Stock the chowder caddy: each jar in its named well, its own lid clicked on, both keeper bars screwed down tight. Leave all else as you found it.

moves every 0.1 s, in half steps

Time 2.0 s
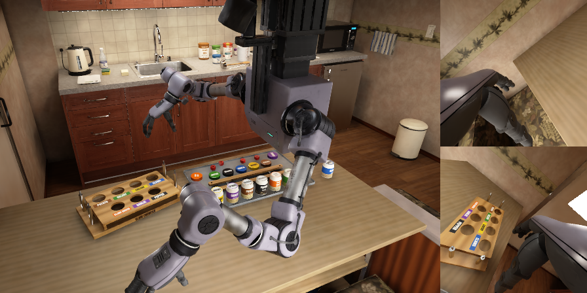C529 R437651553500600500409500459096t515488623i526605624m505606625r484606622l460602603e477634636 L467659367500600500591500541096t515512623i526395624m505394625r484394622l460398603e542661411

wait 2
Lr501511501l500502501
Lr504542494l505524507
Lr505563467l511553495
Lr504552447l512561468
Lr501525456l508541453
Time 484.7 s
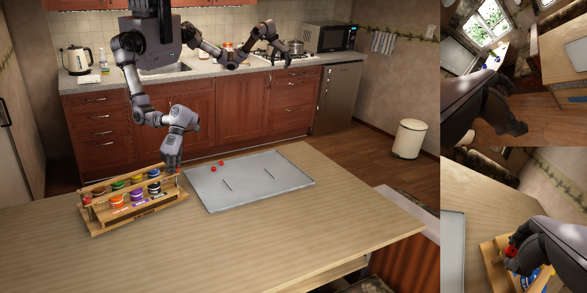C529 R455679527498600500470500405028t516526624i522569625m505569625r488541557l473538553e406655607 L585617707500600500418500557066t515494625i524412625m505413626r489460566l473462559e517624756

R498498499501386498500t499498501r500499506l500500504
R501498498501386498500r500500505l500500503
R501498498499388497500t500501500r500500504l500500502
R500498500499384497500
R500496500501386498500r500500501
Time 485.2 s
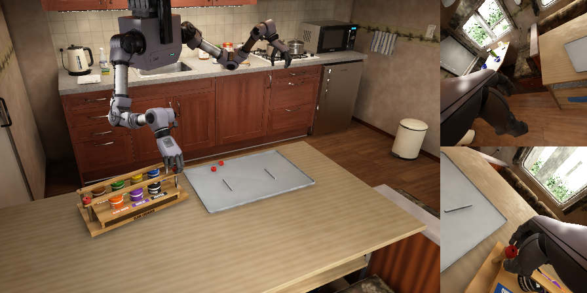C529 R454679526498600499570500428031t515524624i523570625m505570625r489540565l473538559e380652597 L585617707500600500418500557066t515494625i524412625m505413626r489460566l473462559e517624756

R500496500502386496500
R500496500502388496500
R498496499502386496500
R501496498502386496500
R503496499502386496500
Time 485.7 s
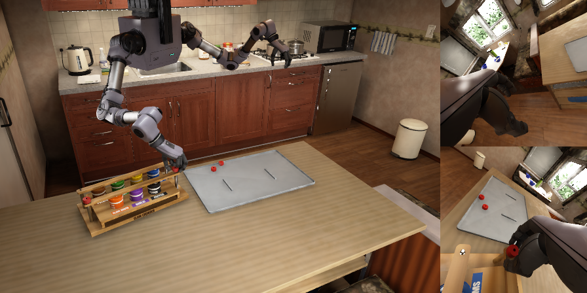C529 R454679526499600499598501519031t515524624i523570625m505570625r489540566l473538559e378640580 L585617707500600500418500557066t515494625i524412625m505413626r489460566l473462559e517624756

R503496499501390498500t500501500i500499500m500498500
R503494499501406498500t500504500i500495500m500495500
R502494501501426498500t500508500i499492500
R502496501501452498500t500506500i500495500m500495500
R502498501500478500500i500495500m500500499
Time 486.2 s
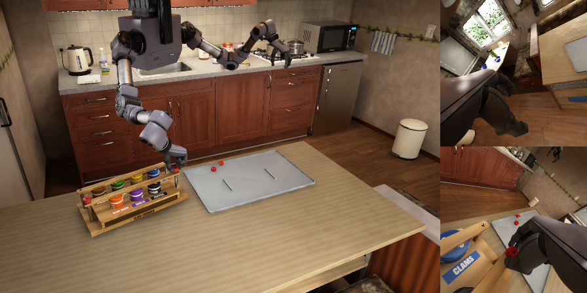C529 R454679526502600500560499580021t515529624i522565625m505566626r489540566l473538559e402631574 L585617707501600500418500557066t515494625i524412625m505413626r489460566l473462559e517624756

Rt500504499m500497499
Rt501516495i499492498m500492497r500500498l500500498
Rt502526490i499487495m500487495r500500497
Rt503529488i499486494m500486494l500500497
Rt503529488i499485495m500485494r500500497
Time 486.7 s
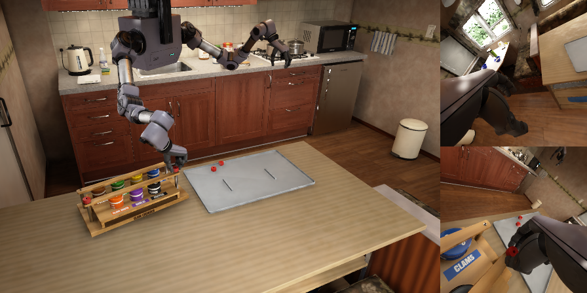C529 R454679526501600500558500581017t515531624i522562625m505564625r489540563l473538557e403630574 L585617707500600500418500557066t515494625i524412625m505413626r489460566l473462559e517624756

Rr500500497l500500498
R503498499500514500500l500500498
R501500498500538500500r500500497l500500498
R501500498500568500500t502527489i499486495m500486494l500501498
R501500498500592500500t502526490i499487495m500487495r500501497l500501498
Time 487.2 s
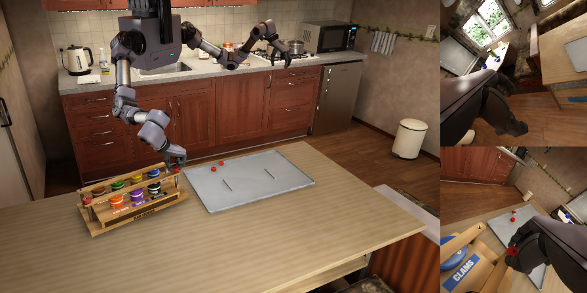C529 R454679526500600500577500564017t516531624i522562625m505564625r489540559l473538554e394634575 L585617707500600500418500557066t515494625i524412625m505413626r489460566l473462559e517624756

R501500498498606499500t501524491l500501498
R499500497498612499500r500501498l500501498
R499500497499614497500t501523491i499488496m500488495r500501499
R499500497499610497500
R499500497498612499500
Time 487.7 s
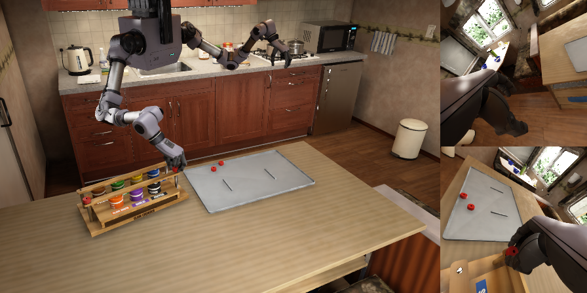C529 R455679527500600500599500484017t516531624i522563625m505564625r488542557l472539552e373644586 L585617707500600500418500557066t515494625i524412625m505413626r489460566l473462559e517624756

R499500497497614501500i499487496m500487495r500501499l500501499
R497500496497614501500
R497500496499612502500t501524491
R497500496499612502500
R495500497499610502500
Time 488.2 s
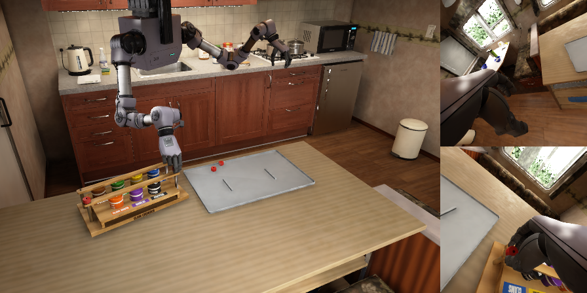C529 R455679527500600500531500405017t516531624i522563625m505564625r488543556l472540551e391656604 L585617707501600500418500557066t515494625i524412625m505413626r489460566l473462559e517624756

R495500497498610504500
R495502497498610504500
R494500499498602504500t500512497i500494498m500494498
R494500499501584503500t500501500i500501500m500500501
R494500499501560503500t500499500m500501500
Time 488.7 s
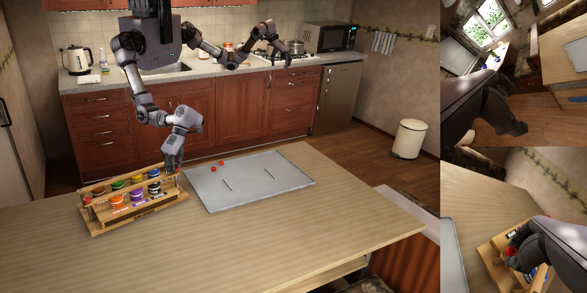C529 R455679526500600500445500416019t516530624i522563625m505564625r488543556l472540551e414651605 L585617707501600500418500557066t515494625i524412625m505413626r489460566l473462559e517624756

R496500500501530503500i500501500
R496502500499496502500t500501499i500501500m500501499
R498502499500464500500t500501499i500501500m500502500
R497502501502434501500t499497499i500505499m500505500r500500501
R498500499502408501500t499495500i501506500r500498505l500499504
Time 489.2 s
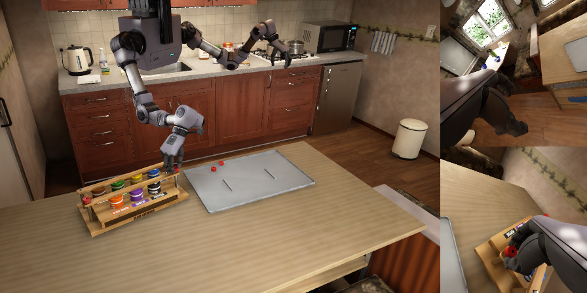C529 R455679526499600500454499411025t516527624i522566626m505567625r488543556l472540551e412652606 L585617707500600500418500557066t515494625i524412625m505413626r489460566l473462559e517624756

R498500499500392500500t498495500i500504500r500497506
R498500499499386497500t499498500r500498507l500499505
R500498500499386497500r500499506l500499504
R500498500501390498500t500501500l500499504
R500498500501386498500l500499503
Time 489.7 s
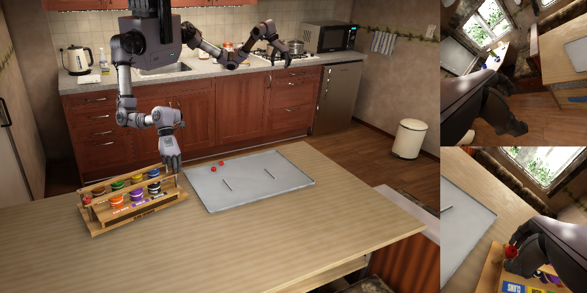C529 R454679526498600499547500412032t515523624i523570626m505570625r489540565l473539557e387655602 L585617707500600500418500557066t515494625i524412625m505413626r489460566l473462559e517624756

R500498500501388498500l500499502
R500496500501388498500
R500496500502386496500
R501496498502388496500
R501496498502388496500
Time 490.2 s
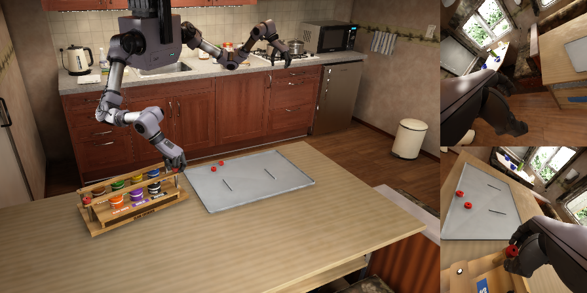C529 R454679526499600499599501489031t515524624i523570626m505570625r489540566l473538559e374643584 L585617707500600500418500557066t515494625i524412625m505413626r489460566l473462559e517624756

R503496499501386498500
R501496498501386498500
R502496501503398499500t500502501i500496500m500497500
R504496502503412499500t500506501i499494500m500493500
R504496502503440499500t500509500m500495500
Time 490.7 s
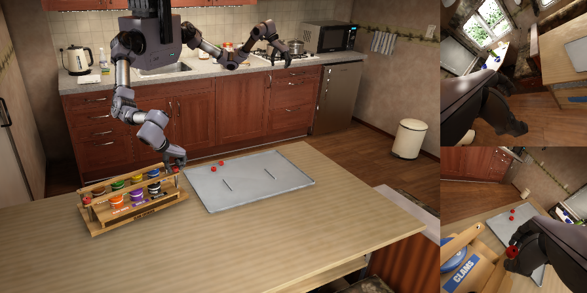C529 R454679526501600499570500572027t515526625i522567626m505567625r489540566l473538559e397633575 L585617707501600500418500557066t515494625i524412625m505413626r489460566l473462559e517624756

R502498501501466498500t500506500i499494500m500495500
R498498499500502500500t500501499i500498499m500499499
R500500500499536502500t501512496i499493497m500494497r500500499l500500499
R498500499499568502500t502523492i499489496m500489495r500500497l500500497
R499500497498592499500t503529489i499486495m500486494
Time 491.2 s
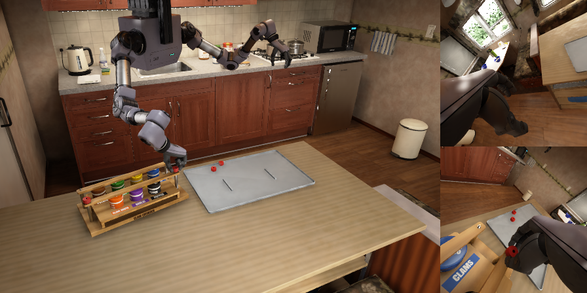C529 R454679526500600499577500564019t515531624i522564625m505564625r489540565l473538558e394634575 L585617707500600500418500557066t515494625i524412625m505413626r489460566l473462559e517624756

R500500500499604497500t503528489i499485495m500485494r500500497
R500498500499608497500i499484495r500500497l500500498
R501498498501610498500l500500498
R501500498498610499500r500500497l500500498
R501500498498610499500r500501497l500501498
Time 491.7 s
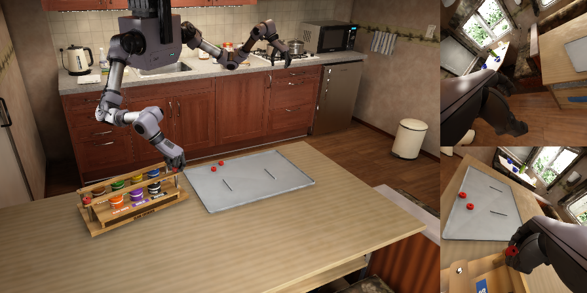C529 R454679527499600499596500473017t515532624i522564625m505563625r489540560l473538555e373645587 L585617707500600500418500557066t515494625i524412625m505413626r489460566l473462559e517624756

R501500498498610499500
R499500497500610500500t503526489i499485495m500487494r500501498l500501498
R499500497499610502500
R499500497499612502500
R497500496499612502500t503525490i499486495m500488495r500501499l500501499
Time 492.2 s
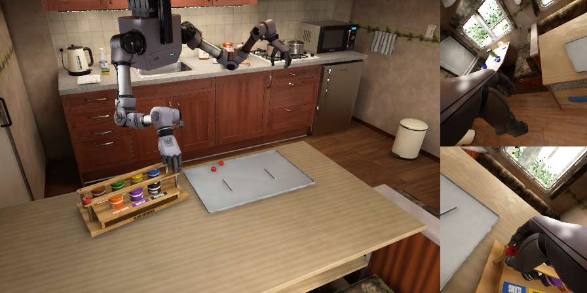C529 R455679527500600500532500405017t515531624i522564625m505563625r488541557l473539552e391656604 L585617707501600500418500557066t515494625i524412625m505413626r489460566l473462559e517624756

R497500496499610502500
R496498498498610504500t503527489r500501499l500501499
R496498498498600504500t501514496i499493498m500494498
R496498498498582504500t499500500i500500501m500500501r500499501l500499501
R496498498499558502500t500499500i500501500m500501500r500499501l500499501
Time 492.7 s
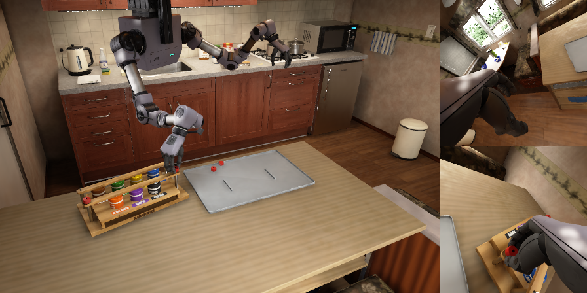C529 R455679526499600500445500417019t515530624i522564625m505564625r488542556l472540551e414651605 L585617707501600500418500557066t515494625i524412625m505413626r489460566l473462559e517624756

R496500500499530502500
R498500499500498500500t500501499i500501499m500501499
R500500500500464500500t500501500m500502500
R498500499500432500500t500496499i500505500m500505500
R498502499500406500500t500495500r500499504l500499503
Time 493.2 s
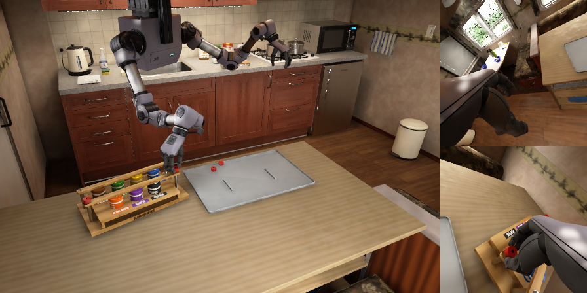C529 R454679526499600500455499411025t515527624i522567625m505566625r488541557l473539552e412653606 L585617707500600500418500557066t515494625i524412625m505413626r489460566l473462559e517624756

R498500499500394500500r500499506l500499505
R500498500500390500500t500498500i500501500
R500498500501388498500m500501500r500500505l500500504
R500500500501388498500t500501500l500500503
R500498500501388498500r500500503
